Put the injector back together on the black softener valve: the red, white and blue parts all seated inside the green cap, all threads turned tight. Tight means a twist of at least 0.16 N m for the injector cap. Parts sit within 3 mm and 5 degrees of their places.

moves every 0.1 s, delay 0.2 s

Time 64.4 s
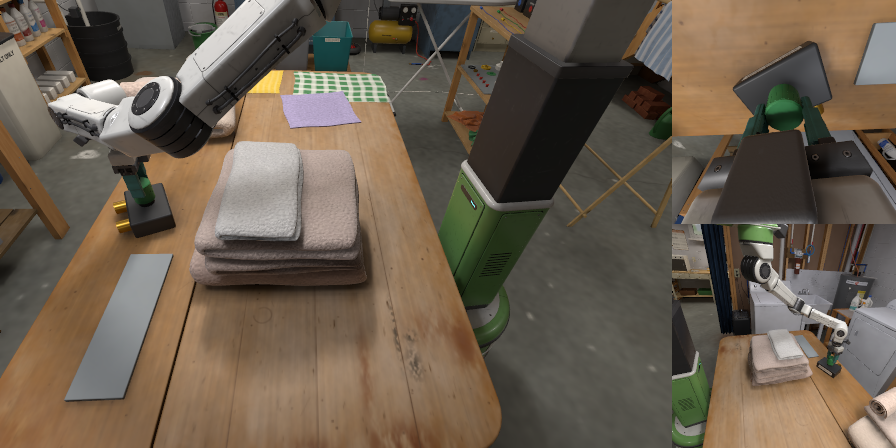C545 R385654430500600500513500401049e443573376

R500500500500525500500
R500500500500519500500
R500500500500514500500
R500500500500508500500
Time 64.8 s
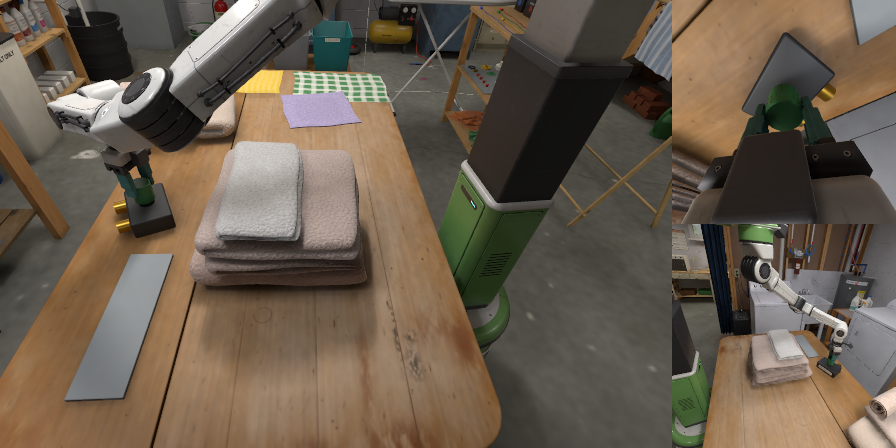C545 R385654430500600500467500406049e441570375

hold
hold
R500500500500501500526
R500499500
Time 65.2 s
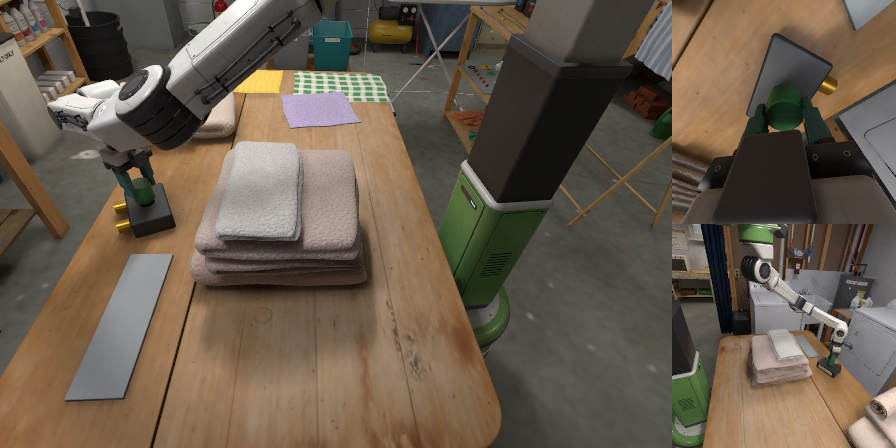C545 R385654430500600500456500410049e440569375

hold
hold
hold
R501498500
R501490500
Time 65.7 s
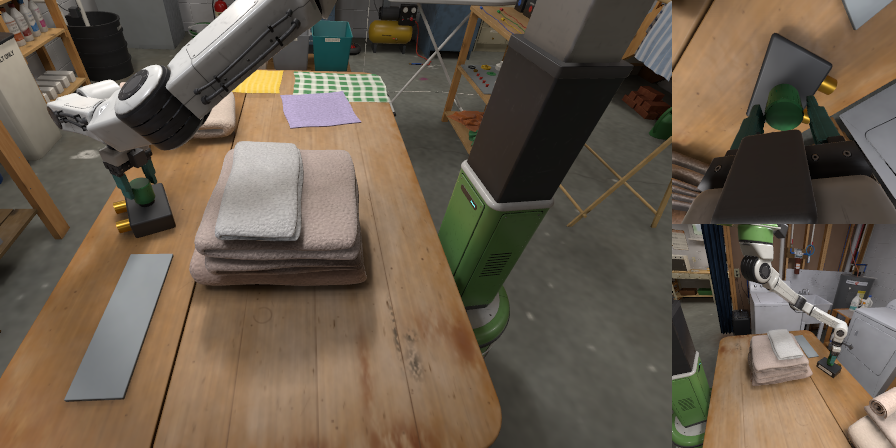C545 R385654430500600500455500411067e440569375

R500481500e499495495
R500471500e501494492
R502464500e503497491
R508460499e504496488
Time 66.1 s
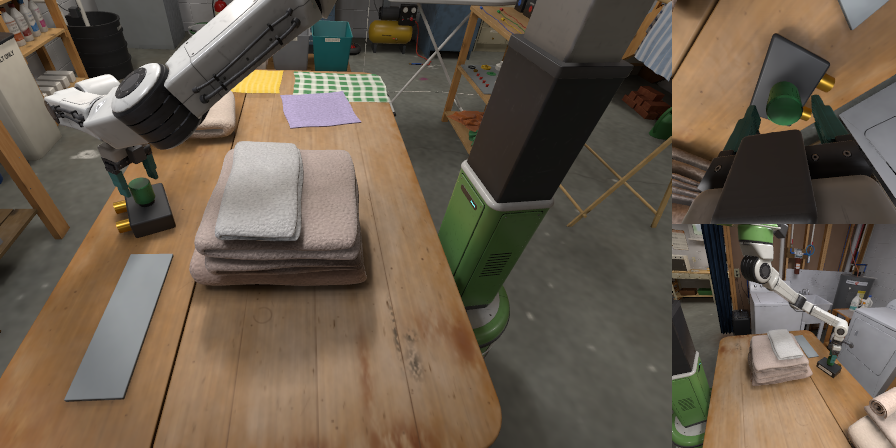C545 R385650430500600500455500411075e440567373

R514462498500500499500e507499487
R518466497e510502488
R519472497e510502488
R516479498
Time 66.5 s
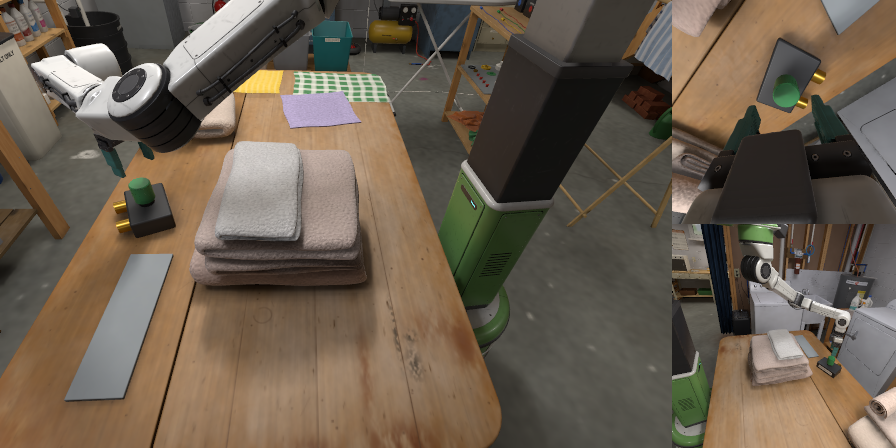C545 R388634430500600500455500411075e442566368

R511487499
R506494500
R502498500
hold
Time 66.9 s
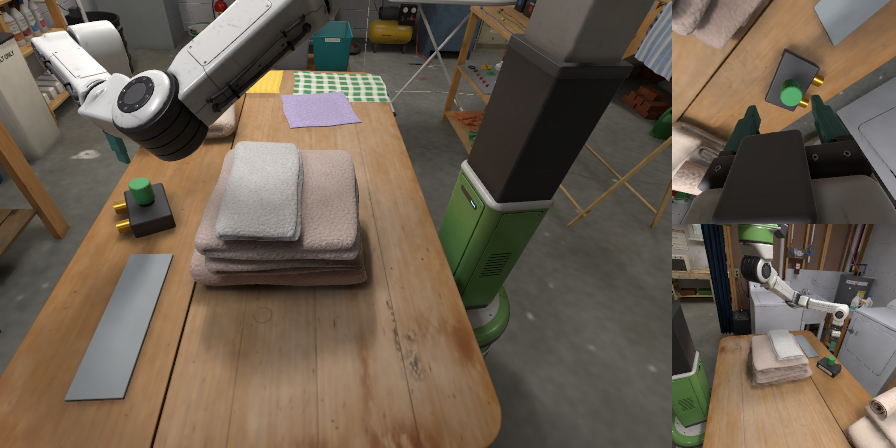C545 R394625429500600500455500411075e446566364

hold
hold
hold
hold
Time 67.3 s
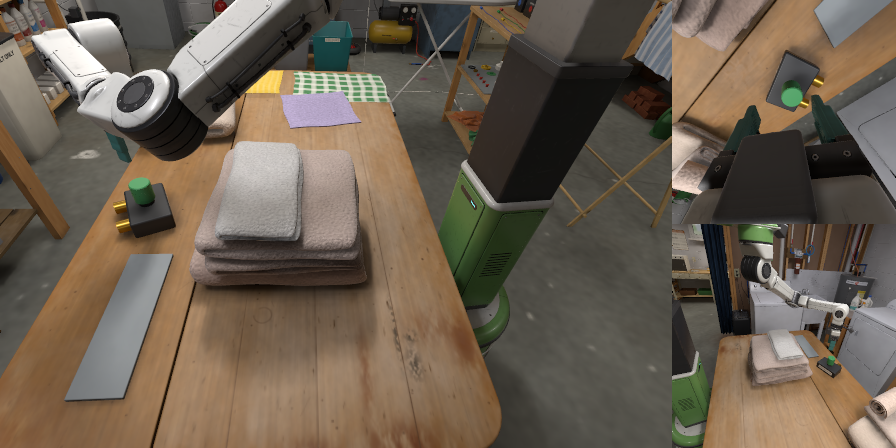C545 R395624429500600500455500411075e446566363

hold
hold
hold
hold
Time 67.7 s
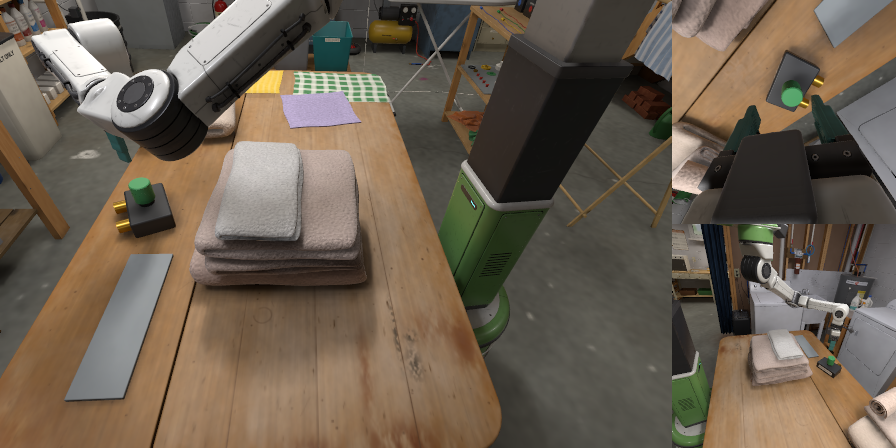C545 R395624429500600500455500411075e445566363

done
